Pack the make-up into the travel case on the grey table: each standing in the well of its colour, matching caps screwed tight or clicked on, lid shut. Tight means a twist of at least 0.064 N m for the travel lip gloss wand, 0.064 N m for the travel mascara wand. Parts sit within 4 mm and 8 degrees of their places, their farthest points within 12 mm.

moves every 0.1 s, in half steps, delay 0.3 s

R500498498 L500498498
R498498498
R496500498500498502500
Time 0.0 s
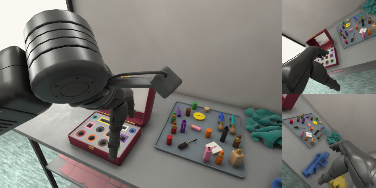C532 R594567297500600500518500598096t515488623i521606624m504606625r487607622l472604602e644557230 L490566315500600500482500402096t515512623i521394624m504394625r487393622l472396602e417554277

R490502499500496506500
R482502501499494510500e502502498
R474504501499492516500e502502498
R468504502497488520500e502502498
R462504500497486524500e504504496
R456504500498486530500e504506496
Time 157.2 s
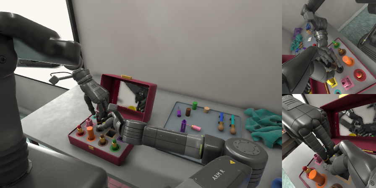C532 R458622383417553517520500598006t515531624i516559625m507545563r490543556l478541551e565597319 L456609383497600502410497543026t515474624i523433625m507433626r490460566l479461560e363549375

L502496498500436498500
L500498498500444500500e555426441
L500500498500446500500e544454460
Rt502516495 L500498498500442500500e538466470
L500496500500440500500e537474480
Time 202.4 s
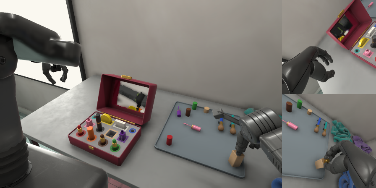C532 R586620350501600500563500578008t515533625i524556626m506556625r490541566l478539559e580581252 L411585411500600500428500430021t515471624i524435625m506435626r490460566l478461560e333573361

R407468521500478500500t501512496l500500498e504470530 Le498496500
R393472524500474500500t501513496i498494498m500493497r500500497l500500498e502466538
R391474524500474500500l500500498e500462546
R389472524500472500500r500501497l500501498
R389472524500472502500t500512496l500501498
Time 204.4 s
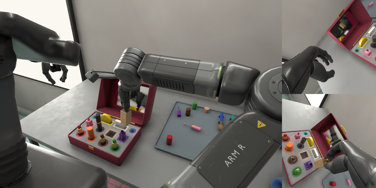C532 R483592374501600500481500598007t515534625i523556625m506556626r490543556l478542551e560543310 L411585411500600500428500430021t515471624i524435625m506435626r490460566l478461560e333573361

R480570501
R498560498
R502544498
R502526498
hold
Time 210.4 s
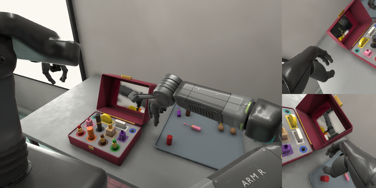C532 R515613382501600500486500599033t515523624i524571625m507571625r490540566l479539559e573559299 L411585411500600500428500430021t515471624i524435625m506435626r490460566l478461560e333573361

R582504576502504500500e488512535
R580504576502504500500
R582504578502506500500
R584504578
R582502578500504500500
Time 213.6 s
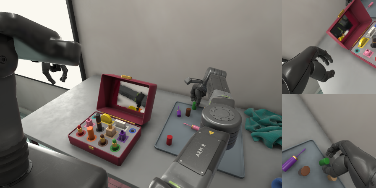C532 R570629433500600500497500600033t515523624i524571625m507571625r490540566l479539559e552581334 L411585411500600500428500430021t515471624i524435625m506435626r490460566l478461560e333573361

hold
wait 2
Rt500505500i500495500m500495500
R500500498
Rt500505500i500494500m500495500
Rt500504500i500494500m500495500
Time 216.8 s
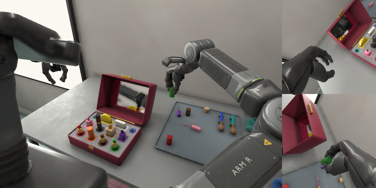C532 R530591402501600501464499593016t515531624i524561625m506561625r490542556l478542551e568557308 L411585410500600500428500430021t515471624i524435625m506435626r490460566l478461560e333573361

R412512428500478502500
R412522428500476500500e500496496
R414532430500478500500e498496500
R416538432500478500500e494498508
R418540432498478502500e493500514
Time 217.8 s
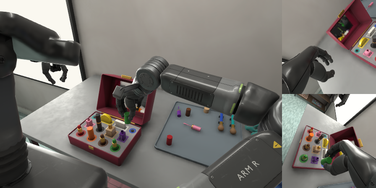C532 R485599366501600501431500572016t515531624i524561625m506561625r490542556l478542551e568554306 L411585411500600500428500430021t515471624i524435625m506435626r490460566l478461560e333573361

R491520488
hold
hold
hold
hold
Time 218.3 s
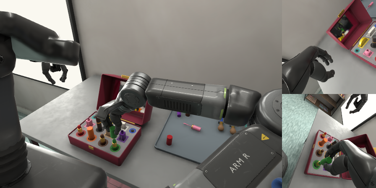C532 R475606358500600501425500566016t515531624i524561625m506561625r490542556l478542551e566555310 L411585411500600500428500430021t515471624i524435625m506435626r490460566l478461560e333573361

hold
R502498500
R504498500
hold
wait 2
R500506498
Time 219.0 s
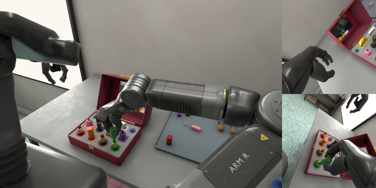C532 R476607358500600501425500566016t515531624i524561625m506561625r490542556l478542551e566555310 L411585411500600500428500430021t515471624i524435625m506435626r490460566l478461560e333573361

R498512498
R498514498e496498504
R500512498
R502512496
R502516496
R502520498
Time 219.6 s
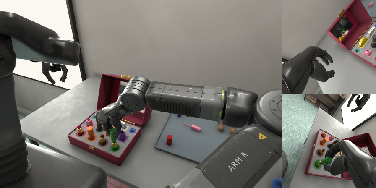C532 R475609359500600501425500566016t515531624i524561625m506561625r490542556l478542551e566555311 L411585411500600500428500430021t515471624i524435625m506435626r490460566l478461560e333573361

R502524498
R502526498
R500522496
R500512496
hold
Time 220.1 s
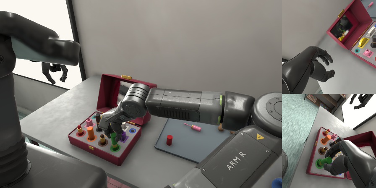C532 R475615358500600501425500566016t515531624i524561625m506561625r490542556l478542551e566557312 L411585411500600500428500430021t515471624i524435625m506435626r490460566l478461560e333573361

hold
Rt502511497i499495499r500501500
hold
Rt501506498i500497499m500498499 L508500492t500495500i500505500m500506500
R502500498t499500500i500500499m500499500r500499500 L519504483500498500500
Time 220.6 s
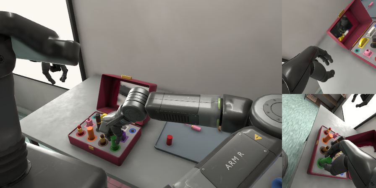C532 R475617358500600501425500566016t515531624i524561625m506561625r490542556l478542551e566559312 L411585411500600500428500430021t515471624i524435625m506435626r490460566l478461560e333573361

Rt500499500i500501500m500501500 L534508470500494500500i499506500m500506500
Rt500498500i500502500m500502500 L548512459500492500500t500496500i499506500m500506499
R502488498t500498500i500502500m500503500 L560516451500492502500t500496500i500506500m500506500
R500470498t500497500i500503500m500503500 L569520442500490502500t500496500i500506500m500505500
R504448500t500494500i500507500m500507500r500500503l500499503 L577524434500488500500t500496500i500506500m500505500e540480534
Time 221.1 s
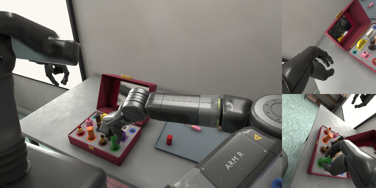C532 R475618358500600501425500566019t515529624i524562625m506563625r490542556l478542551e566559312 L416587407500600499430500428010t515467624i524441626m506442626r490460566l478461560e333573362

R512432499r500499504e501472478 L581526432500488498500t500496500e548474538
R538448500500504500500i500505500r500497504l501498506 L582524430500488500500t500496500
R572488502500510500500r500499506l500499504 L582524430500488500500t500496500
R599522515498512500500l500500503 L585524432500488500500t501496499i499503499m500502499l501500499
R606532531500510500500l500500502 L583526432500486500500t501493497i499504498m500504498r500500498l501499498
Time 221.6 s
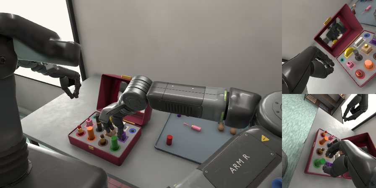C532 R477607359500600501425500566032t515523624i524570625m506570625r490541559l478540553e566555310 L434594391500600499437500422000t515461624i524449626m506449626r490460566l478461560e342569369

R599530547500508500500r500500502e526538463 L581524432500486500500t501495498m500503498r500500497l501500497e610464540
R593524559500508500500l501500501e515528479 L581524432500488498500t500497499i500502499m500502499e618462530
R590520567500506500500l501500501e508524494 L579524434500488498500r500500497l500500498
R586518572500506500500e502522508 L575524436500488500500l500499498
R584514574502506498500e499520516 L565520443500490500500r500499498
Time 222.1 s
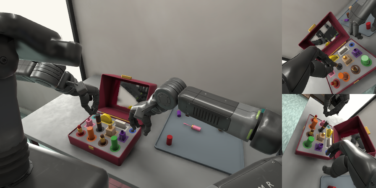C532 R502612366500600500431500572034t515522624i524571625m506571625r490540565l478539558e575564296 L456600374500600500447500415000t515459624i524450625m506450625r490460564l479461558e366561381

R582516576e495518524 L554520451500490500500l500499499
R580512578502504498500l500500501 L538516466
R578512578500504500500 L521520481500496498500
R578510580500504500500 L506518492
R580510582502504500500e477516555
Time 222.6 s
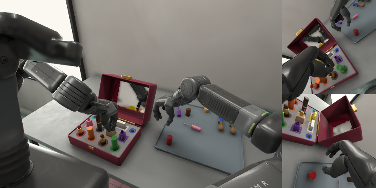C532 R525617386500600500434500575034t515522624i524571625m506571625r490540566l479539559e576570298 L474606359499600500455500411000t515459624i524450625m506450625r490459561l479460555e397554384

R578510578502504498500e471512560
R578510576502504498500e463516566
R570508568502504498500e459518568
R559508559502504498500e455516566 L498498498
R544506546500504498500
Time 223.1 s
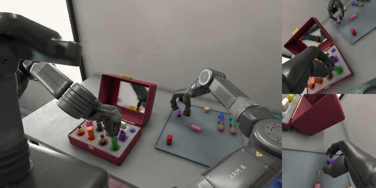C532 R545621407499600500437500578034t515522624i524571625m506571625r490540566l479539560e571574311 L476610358500600500456500410000t515459624i524450625m506450625r490459561l479460555e402555384

R532500532
R519500517
hold
hold
hold
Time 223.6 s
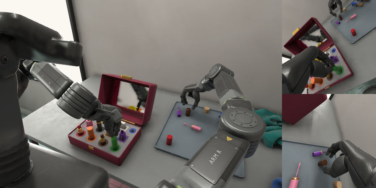C532 R558623420500600500439500579034t515522624i524571625m506571625r490540566l479539560e560578326 L476609358500600500456500410000t515459624i524450625m506450625r490459561l479460555e402555384

hold
hold
R494496498 L494498500
hold
L496498500
R498496498
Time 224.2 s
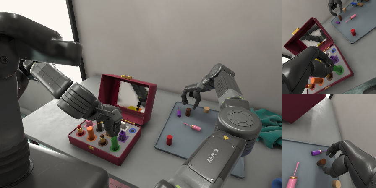C532 R559623420500600500439500579034t515522624i524571625m506571625r490540566l479539560e559578328 L476609358500600500456500410000t515459624i524450625m506450625r490459561l479460555e402555384

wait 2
R496506498 L498508498
R496518498 L498516496
R498528496 L498518496
R498528496 L498514498
R496524498 L498514498
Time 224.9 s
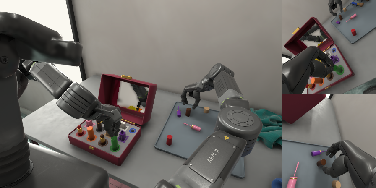C532 R559623420500600500439500579034t515522624i524571625m506571625r490540566l479539560e559578328 L475610358500600500456500410000t515459624i524450625m506450625r490459561l479460555e402555384

R496518498 L496516498t501495498m500502499
L496522500t501490497i498504498m500504498r499500499l500500499
L496526500t501489496i498505498m500505498r499499497l500499498
hold
R498500502 Lm499504498r500499497l500499498
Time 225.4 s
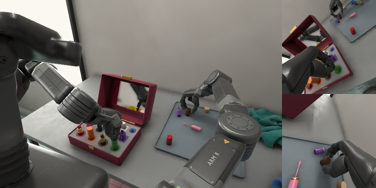C532 R558630420500600500439500579034t515522624i524571625m506571625r490540566l479539560e559582327 L475613358501600500456501410000t515459624i524451625m506450625r490459561l479460555e403557385

Ll500499498
hold
hold
Lr500499499
hold
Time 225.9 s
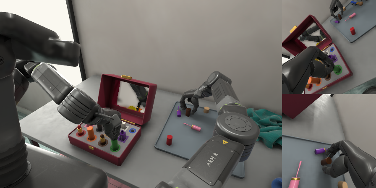C532 R558631420500600500439500579034t515522624i524571625m506571625r490540566l479539560e559582328 L476613358501600500456501410000t514459624i523451625m506451624r490458557l478458552e403558385

R502496502
hold
hold
hold
R498500500t500505500i500495500m500495500 L496528500
L496532500
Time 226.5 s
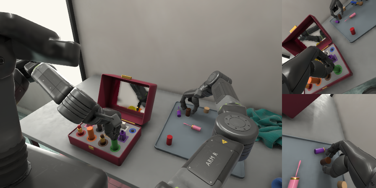C532 R559631420500600500439500579034t515522624i524571625m506571625r490540566l479539560e558582328 L476613358502600500456501410000t514459624i523451625m506451624r490457556l478458551e403558385

Rt500505500i500495500m500495500 L496534500
Rt500504500i500495500m500495500 L494536500
Rt500504500i500495500m500495500
Rt500504500i500495500m500495500
Rt500499500i500495500m501500500 L496536500
Rt500499500i500495500m500501500
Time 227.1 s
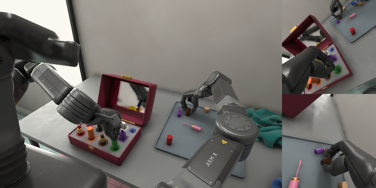C532 R558631420500600500439500579020t515529624i524564625m506564625r490540566l479539560e558582328 L476613358502600500456501410000t514459624i523451625m506451624r490457556l478458551e402558385

Rt501505499i499499499m500498499
Rt501512497i499498498m499495498r500501498l500500498
Rt501510498i499499499m500496499r500500497
Ri499497499l501500497
R500500502i499496499m500496499r500500497
